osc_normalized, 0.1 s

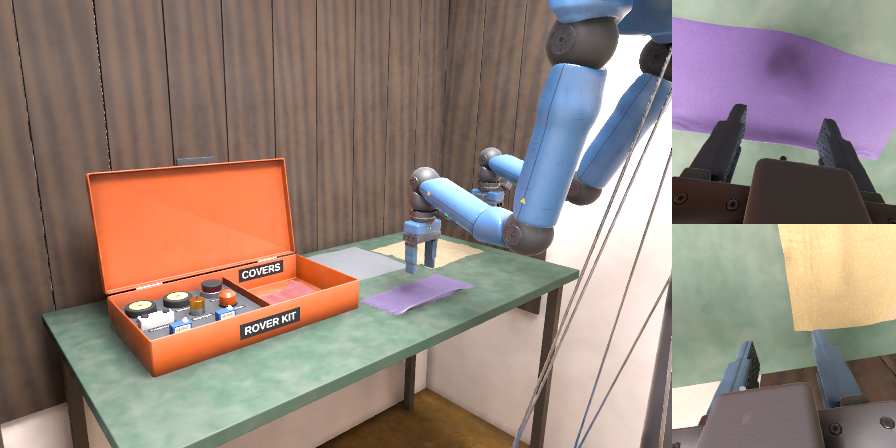R 560 -271 97, 1 0 -100, 100 0 1, 50. L 459 164 77, 0 0 -100, 3 -100 0, 66. Base. Camera -348 1118 492, 75 -62 -24, -63 -77 1

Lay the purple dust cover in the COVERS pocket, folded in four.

[0.006, -0.011, 0.003, 0.002, 0.003, 0.000, -0.07, 0.002, -0.005, -0.001, -0.002, 0.002, -0.014, -0.40, 0.000, 0.000, 0.000]
